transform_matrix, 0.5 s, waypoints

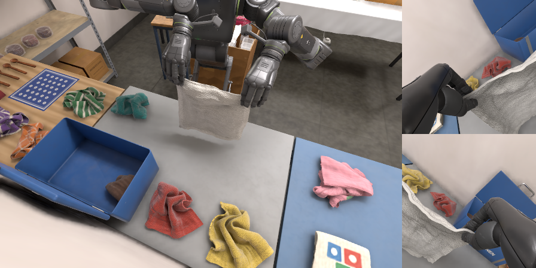R 517 32 1082, 26 0 -97, 97 1 26, 0, tips 13 38 125, 17 51 126, 4 51 125, -12 47 122, -28 49 109. L 549 249 1074, 24 -11 -96, -93 27 -26, 0, tips 16 -36 125, 19 -52 126, 4 -51 125, -12 -47 122, -28 -49 109. Base. Camera 978 214 1514, -53 -13 -84, -24 97 0
right matrix: -0.006 0.966 0.258 0.517 1.000 0.007 -0.001 0.032 -0.003 0.258 -0.966 1.082; gripper: 0.000; thumb: 0.013 0.038 0.125; index: 0.017 0.051 0.126; middle: 0.004 0.051 0.125; ring: -0.012 0.047 0.122; little: -0.028 0.049 0.109
left matrix: -0.287 -0.927 0.242 0.549 -0.957 0.269 -0.106 0.249 0.033 -0.262 -0.964 1.074; gripper: 0.000; thumb: 0.016 -0.036 0.125; index: 0.019 -0.052 0.126; middle: 0.004 -0.051 0.125; ring: -0.012 -0.047 0.122; little: -0.028 -0.049 0.109
base: 0.000 0.000 0.000

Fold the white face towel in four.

right matrix: -0.025 0.966 0.259 0.515 1.000 0.025 0.004 0.033 -0.003 0.259 -0.966 1.078; thumb: 0.017 0.063 0.115; index: 0.019 0.037 0.120; middle: 0.005 0.045 0.122; ring: -0.012 0.048 0.122
left matrix: -0.313 -0.917 0.249 0.548 -0.950 0.301 -0.083 0.254 0.001 -0.263 -0.965 1.077; thumb: 0.018 -0.062 0.115; index: 0.020 -0.038 0.120; middle: 0.004 -0.045 0.122; ring: -0.012 -0.046 0.122; little: -0.028 -0.050 0.109
